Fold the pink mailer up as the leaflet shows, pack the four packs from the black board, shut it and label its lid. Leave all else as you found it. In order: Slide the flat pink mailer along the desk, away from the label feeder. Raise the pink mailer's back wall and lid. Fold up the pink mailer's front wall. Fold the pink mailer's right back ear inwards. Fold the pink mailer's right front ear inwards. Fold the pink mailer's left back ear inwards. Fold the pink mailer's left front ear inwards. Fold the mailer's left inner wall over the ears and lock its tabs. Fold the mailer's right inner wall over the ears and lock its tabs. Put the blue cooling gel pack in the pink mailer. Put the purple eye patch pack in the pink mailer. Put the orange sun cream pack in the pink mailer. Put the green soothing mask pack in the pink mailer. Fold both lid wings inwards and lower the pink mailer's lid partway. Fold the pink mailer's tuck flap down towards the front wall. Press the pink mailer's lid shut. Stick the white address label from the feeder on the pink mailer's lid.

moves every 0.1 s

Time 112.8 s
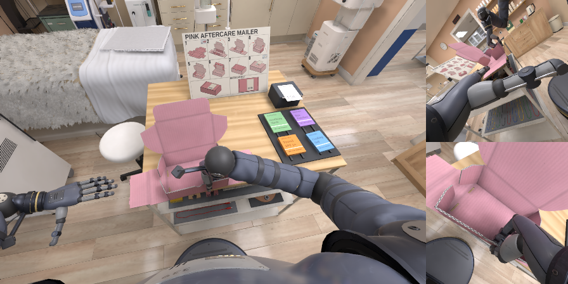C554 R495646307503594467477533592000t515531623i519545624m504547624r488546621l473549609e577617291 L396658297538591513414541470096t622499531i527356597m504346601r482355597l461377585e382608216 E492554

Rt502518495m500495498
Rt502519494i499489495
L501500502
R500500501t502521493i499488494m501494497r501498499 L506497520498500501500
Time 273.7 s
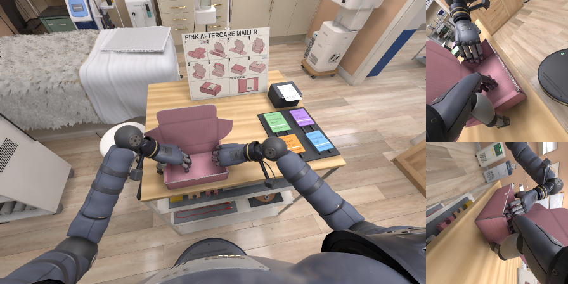C554 R509647334477582552404489475005t517538623i521558624m505558624r488558621l473559609e593624260 L463648323489599500402489483078t515500624i521406626m504407625r487406621l472406607e415627257 E492554

R498499506516499505500t497510497i500499500 Lm501491502
R499500506514499504500r500499500
R499501505511499504500t496510496i499500500m500496498
R499503505508500503500i500501500 Li500501500
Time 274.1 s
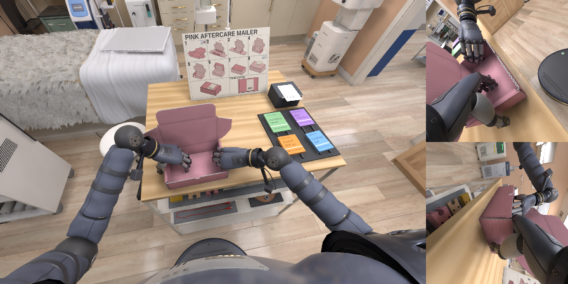C554 R509647335472571565405489471006t517537624i521558624m505558624r488559621l473560610e596624254 L463648323489599500402489483078t515500624i521406626m503407625r487406621l472406607e415627257 E492554

R499506505506500502500t496509497r500498499
R499508505506500501500i500497499 Lm502490501
R499510505505500501500l500498499
R499511505m500497499
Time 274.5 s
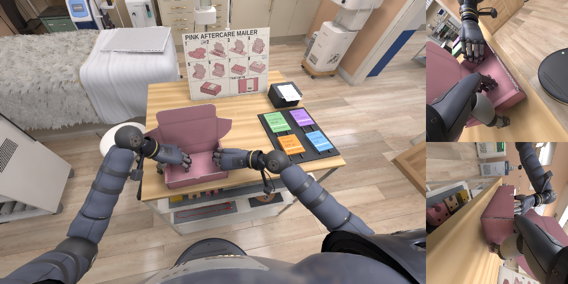C554 R509647336471566569405488471006t517537624i521558624m505557624r488558621l474560610e596624253 L463648323489599501402489483079t515500624i520405625m503407625r487406621l472406607e415627257 E492554

R499511505504500500500t500512496m500499500r500500501l499499499 Li501502500
Rl499499500 Li501503500m503491502
Rt500511496
Rr500498499l499499500
Rt500510497 Li500503500
R499512504t500509497
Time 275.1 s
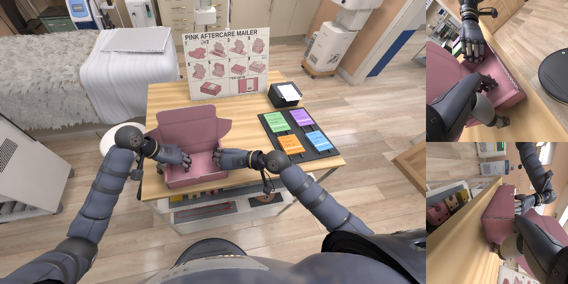C554 R509647337471566570405489471006t517537623i521558624m505558624r488559621l473560609e596624253 L463648323489599501402489483078t515500624i521406625m504407625r487406621l472406607e415627257 E492554

R499513504504500500500i500499500r500499500
hold
R499514504 Li500501501
R498515504504500499500t499508497 Lm503490502
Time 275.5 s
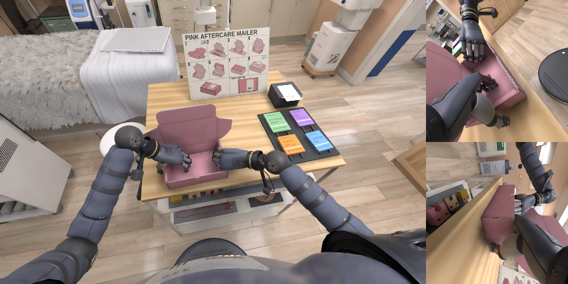C554 R509647337471566570405489472006t517537623i521558624m505558624r487559622l473560609e595624253 L463648323489599501402489483077t515500624i521408625m504407625r487406621l472406607e415627257 E492554

Li500500501
hold
Lm504491501
R499515504504500500500 Li500499500
hold
Rt500506499m500499500
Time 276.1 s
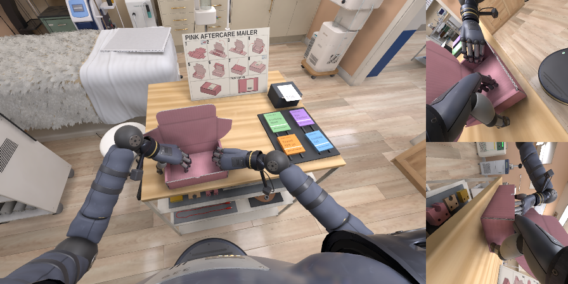C554 R509647337472566570405488472006t516537623i521558624m505558624r487559622l473560609e595624253 L463648323489599501402489483078t515500624i521408626m504406625r487406621l472406607e415627257 E492554

R499515505504499500500t500502500i500499500 Li500499499
R499514505504498501500t500499500i500501500m500501500r500501500l500501500
Rt500498500i500503500m500503500r500503500l500503500
R500514504504498501500t500498499i500504500m500504500r500504500l500504500 Li500499500
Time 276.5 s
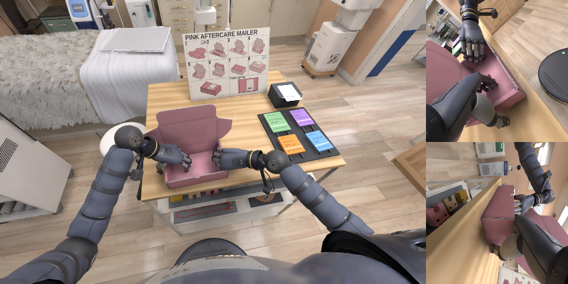C554 R509647337469565569405487471011t516533624i521559624m505560624r487561622l473562609e596624254 L463648323489599501402489483078t515500624i521407625m504406625r487406621l472406607e415627257 E492554

R501514504504498501500t500497499i500505500m500505500r500505500l500505500
R501513505504498501500t499494500i500505501m500506501r500507500l500508500
R501511505504498501500t499493501i500505501r500505500l500506500 Lm504493502
R502508505504498501500t499496501
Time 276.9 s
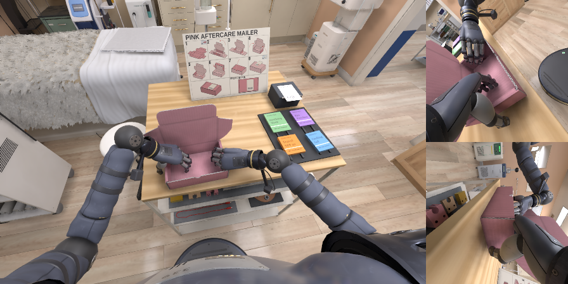C554 R509647337467565568406485469022t516528624i521565625m505566625r487567622l473569609e597623254 L463648323489599501402489483079t515500624i521407625m504405625r487406621l472406607e415627257 E492554

R502504505504498501500i500502500m499502500
R502502505503497502500
R503499504e502499499 Lm503494502
R503497504502497502500 Li499499501
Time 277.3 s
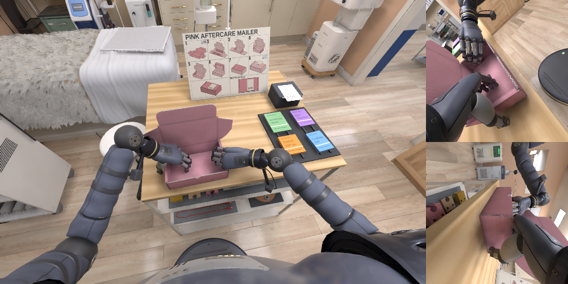C554 R509646336464563568407484466026t515526624i521567625m504568625r487568622l473570609e598622254 L463648323489599500402489483078t515500624i522407625m505406625r487406621l472406607e415627256 E492554

hold
Li498498500
hold
R500501501
Rt500498500i500502500m500502500r500502500l499502500
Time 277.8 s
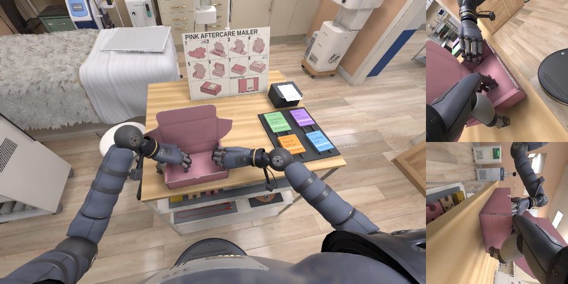C554 R509645337462562569408483464026t515526624i521567625m504568625r487568622l473570609e599622254 L463648323489599500402489483078t515500624i522408626m504406625r487406621l472406607e415627256 E492554

R500501502 L500513497497500505500i498497500m503494502
R500502503i500502500 L500511497
R499502504500499500500 L500509498497500505500i498497499
R499502503 L501508498497500505500m502494501
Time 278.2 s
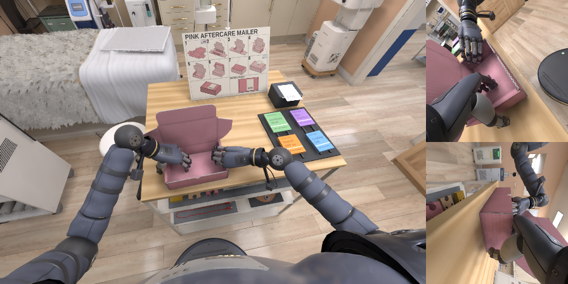C554 R509645337462562568408483464029t515525624i521569625m504569625r487570622l472572609e598622255 L463647322488599500402488482079t515500624i520405626m505406626r487406621l472406607e415627256 E492554

R500502503500499500500 L501506498497500504500i500500499
R500502503 L500504498i501501500
R500502503500499500500 L500503499498500503500i502502500
R499502503 L501501499498499502500m501495501
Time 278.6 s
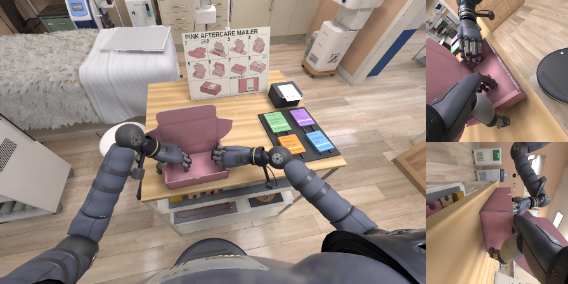C554 R509646338461562568409483462030t515525624i521569625m504570625r487570622l472572609e598622255 L463647322486599498403486481079t515500624i520406625m505405626r487406621l472406607e415627257 E492554

R500502504500499500500 L502500499
R500502503 L501499500499500502500m500497500
R500502502 L501499501m500499500
hold
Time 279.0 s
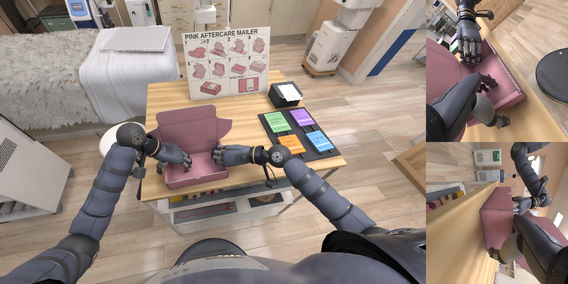C554 R508646338460562567409483462030t515525624i521569625m504570625r487570622l472572609e598622256 L463646322485599497403484480080t515500624i521407625m505402626r487406621l472406607e416626258 E492554

L500500500500500500500m499504499
Lm499505499
R500499501t500495500i500504500m500504500r500505500l500504500 L500498500
R500485501501499500500t500487500i500513500m500513500r500512500l500511500 L500482501e494493509
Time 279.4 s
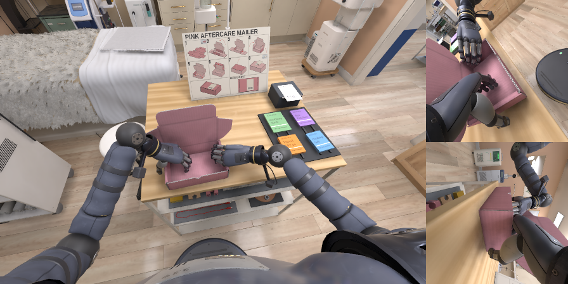C554 R509646338460563567409483462032t515524624i521570625m504570625r487571622l472573609e598622257 L463646322485599497403484480078t515500624i521407625m504406625r487406621l472406607e416626258 E492554

R502469502500499500500t500479500i500520500m500520500r500516501l501516500 L500465501e480483520
R510463503496497502500t500476500i500522500m500522500r500521500l501518497 L498457499502500500500e468475522
R521466503491494504500i500515500m500516500r500517499l501512497 L494458497505500499500e468476516
R536474505486491506500i500508500r500511499l499508497 L487465495511502498500
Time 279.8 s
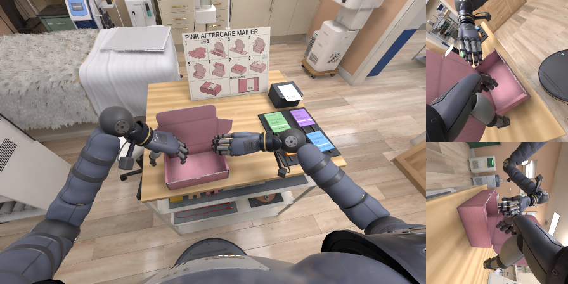C554 R515630339454566559413476458085t515497624i521596625m504597626r487596622l474593608e603617261 L462627321485599503403486480078t515500624i521407625m504407625r487406621l472406607e405618266 E492554

R547484507483490506500 L481475493515503497500
R555491509485493501500 L479484492517504497500
R558496510489498495500 L478489492518504497500
R560500510491501491500 L478491493518504497500
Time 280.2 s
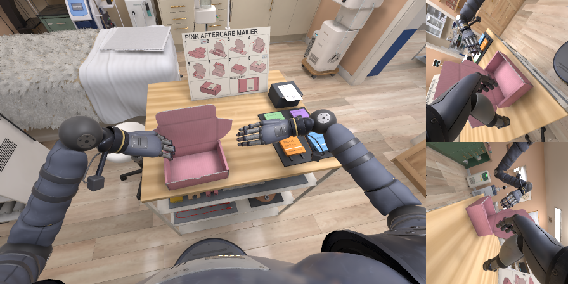C554 R538627342450576541416468457087t515495624i521598625m504598626r487599622l472598606e612607265 L453620319491595529401496483078t515500624i521407625m504407625r487406621l472406607e394616255 E492554

R561503511492502489500 L479493494518504497500
R561504512492503488500 L482495496518504498500
R561504512493503488500 L484496498518504498500e492500459
R561503511493503488500 L485497500518504497500e497501459
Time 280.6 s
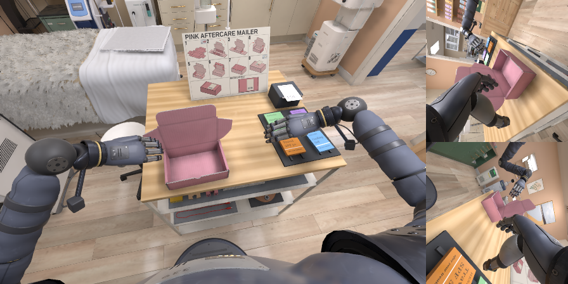C554 R565629346465587534410478463087t515495624i521598625m504598626r487599622l472598606e620597266 L445617319498584554401504489078t515500624i521407625m504407625r487406621l472406607e388615237 E492554

R560503511493503488500 L486499501518504497500e500501460
R560503511493503488500 L486500502518504498500e502500462
R560503511492503488500 L487500502518504498500e505501465
R560504512493503488500 L488501503518504497500e508502468
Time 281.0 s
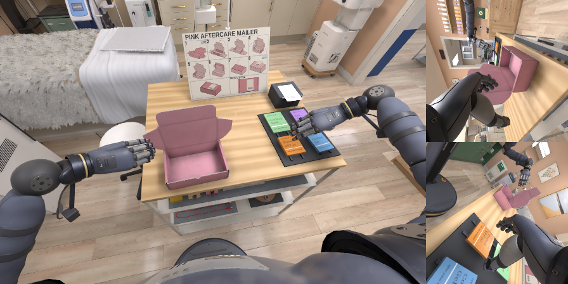C554 R592630350481595524406489469087t515495624i521598625m504598626r487599622l472598606e623589271 L440616321505567574401511498078t515500624i521407625m504407625r487406621l472406607e388615221 E492554

R558506512493503488500 L489502504518504497500e511504472
R551514510494503489500 L489502505518504498500e514506478
R539521507495502491500 L490502505517503498500e515507482
R521517504 L494501503511502499500
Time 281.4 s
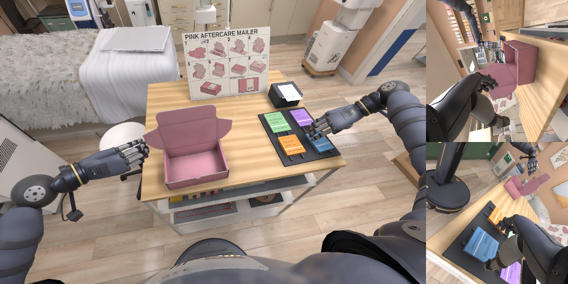C554 R612636353494598517404499473087t515495624i521598625m504598626r487599622l472598606e620586279 L436616323512546588401515506078t515500624i521407625m504407625r487406621l472406607e393618211 E492554

L498501501
L499501500501500500500
hold
hold
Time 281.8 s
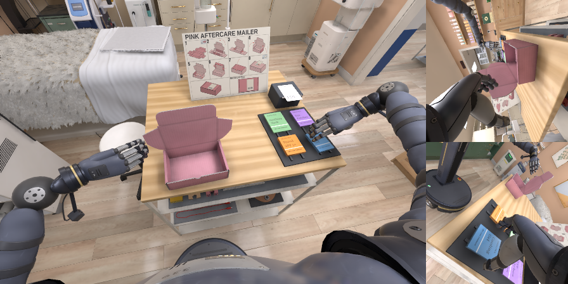C554 R612637353495598517404500473087t515495624i521598625m504598626r487599622l472598606e620586280 L436616323512545589401515506078t515500624i521407625m504407625r487406621l472406607e395618210 E492554

hold
hold
R501500499 L501500500
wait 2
R500500499
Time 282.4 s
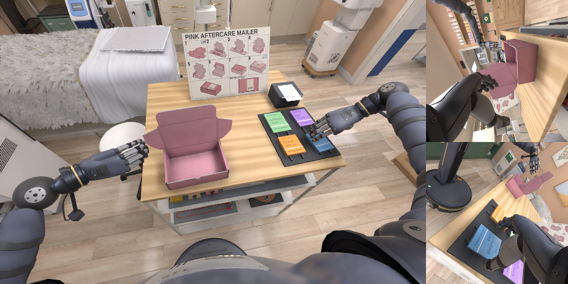C554 R613637353495598517404500473087t515495624i521598625m504598626r487599622l472598606e620586280 L436616323512545589401514506078t515500624i521407625m504407625r487406621l472406607e395618210 E492554

hold
hold
R500499500
Re501502500 L500499500e497502502
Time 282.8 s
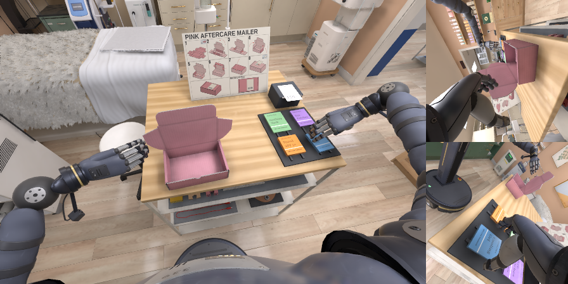C554 R613637353495598517404500473087t515495624i521598625m504598626r487599622l472598606e620586280 L436616323512545589401515506078t515500624i521407625m504407625r487406621l472406607e395618210 E492554

R500499500e502505500 Le495506503
R500499500e503508500 Le494510505
Re503510500 Le493512506
Re503512500 Le492514507
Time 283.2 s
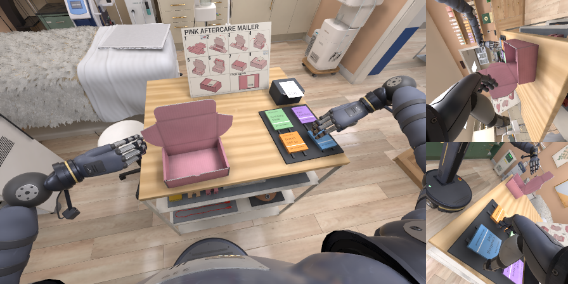C554 R613631353495598517404500473087t515495624i521598625m504598626r487599622l472598606e621583279 L436610323512545589401514506078t515500624i521407625m504407625r487406621l472406607e392616212 E492554

Re503513500 Le492515508
Re503513500 Le492515508
Re502512501 Le492513508
Re501511501 L500500500e493512507
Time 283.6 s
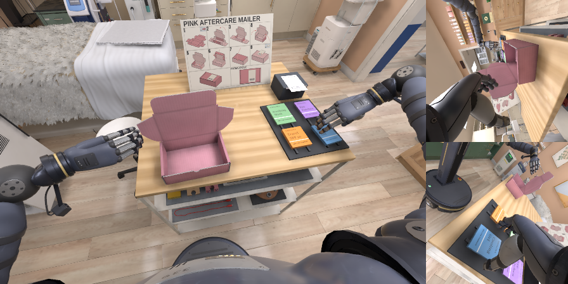C554 R613623353495598517404500473087t515495624i521598625m504598626r487599622l472598606e622581279 L436602323512545589401514506078t515500624i521407625m504407625r487406621l472406607e389614215 E492554

R500501500e501509501 Le494510506
Re501507501
hold
hold
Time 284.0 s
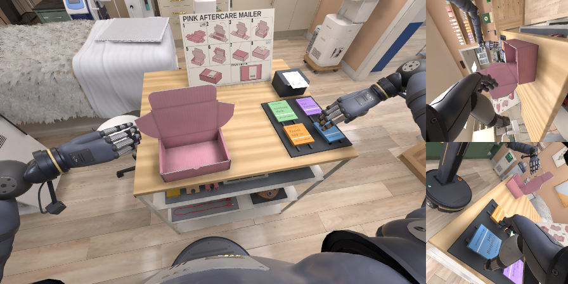C554 R613619353495598517404500473087t515495624i521598625m504598626r487599622l472598606e623580280 L436598323512545589401514506078t515500624i521407625m504407625r487406621l472406607e387614217 E492554

hold
L500501499
hold
hold
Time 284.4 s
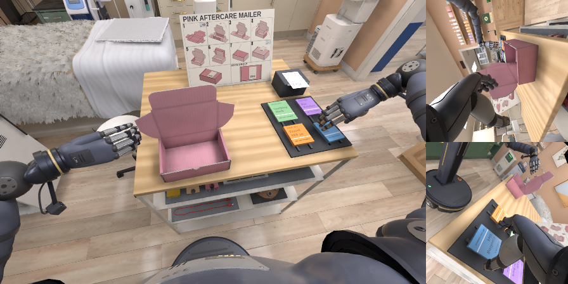C554 R613620353495598517404500473087t515495624i521598625m504598626r487599622l472598606e623580280 L436599323512545589401515506078t515500624i521407625m504407625r487406621l472406607e387614217 E492554

R499510500
R499519500
R499524500
R500522500
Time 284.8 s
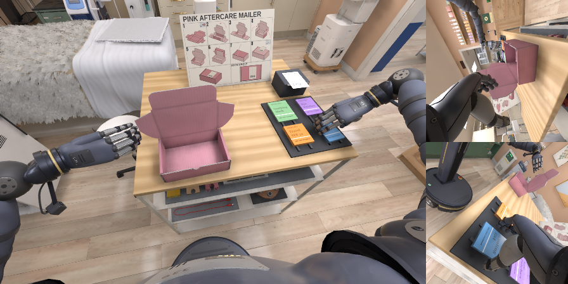C554 R612627353495598517404500473087t515495624i521598625m504598626r487599622l472598606e622582279 L436599323512545589401515506078t515500624i521407625m504407625r487406621l472406607e387614217 E492554

R500514500
L500500500
hold
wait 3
R500499500
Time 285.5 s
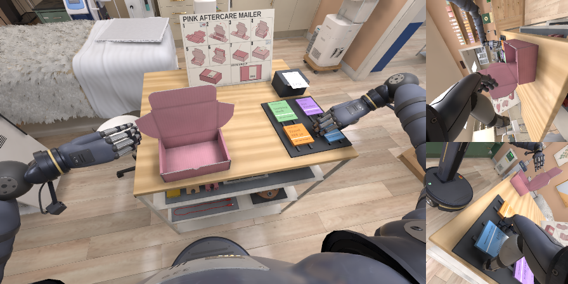C554 R612630353495598517404500473087t515495624i521598625m504598626r487599622l472598606e621584279 L436599323512545589401515506078t515500624i521407625m504407625r487406621l472406607e387614217 E492554

hold
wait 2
Rt500505500i500495500m500496500r500495500l500496502
hold
Rt500505500i500496500m500495500r500495500l501496502
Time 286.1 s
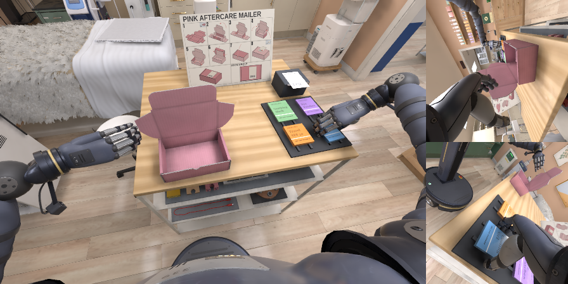C554 R612629353495598517404500473082t515498624i521595626m504596625r487596622l472596607e621583279 L436599323512545589401515506078t515500624i521407625m504407625r487406621l472406607e387614217 E492554

Rt500505500i500496500m500495500r500495500l501496502
Rt500505500i500496500m500495500r500495500l500496501
Rt500505500i500496500m500495500r500495500l500496501
Rt500505500i500496500m500495500r500495500l499496500
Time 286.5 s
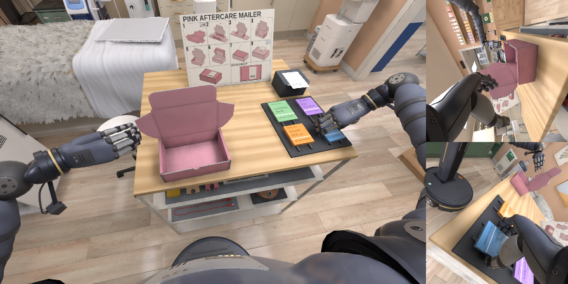C554 R612629353495598517404500473069t515505624i521589625m504589626r487589621l473587610e621583279 L436599323512545589401515506078t515500624i521407625m504407625r487406621l472406607e387614217 E492554

Rt500505500i500496500m500495500r500495500
Rt500501500i501500500m501500500r500499500l499500499
Rt500507500i500498500m500499499l499502498
Rt500513500i500496500m500498499r500499500
